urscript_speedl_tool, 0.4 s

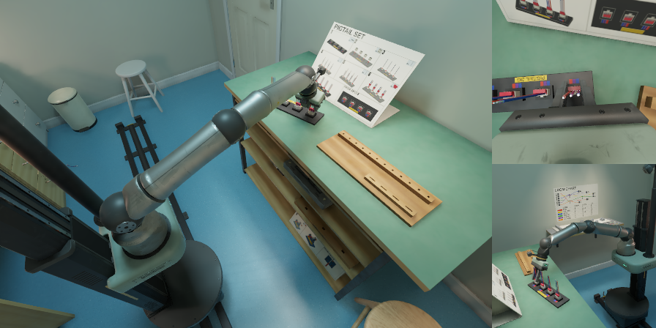R 243 643 834, 32 87 37, 75 0 -66, 24. Base. Camera 697, -6 77 64, 100 8 0

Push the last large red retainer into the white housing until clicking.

speedl(in_tool([0.002, 0.000, -0.003, 0.00, 0.00, 0.00]), a=5)
rq_move(254)
set_base([0.000, 0.000, 0.000])
